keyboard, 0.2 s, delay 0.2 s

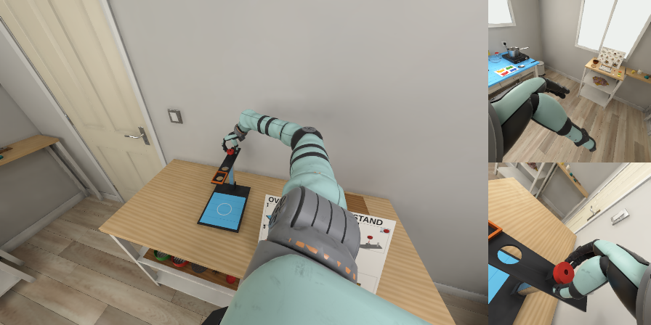R -67 448 689, 1 100 0, -90 1 44, 41, tips 13 13 105, 18 66 106, 3 66 106. L -532 125 -129, -36 65 67, 82 -13 56, 81, tips 13 10 103, 18 -89 104, 3 -89 105. Base. Head -60 37. Camera 727, 0 60 80, 100 0 0

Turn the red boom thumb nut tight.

R> e14 x15 thumb 0 3 0 middle 0 -4 0 L> a1
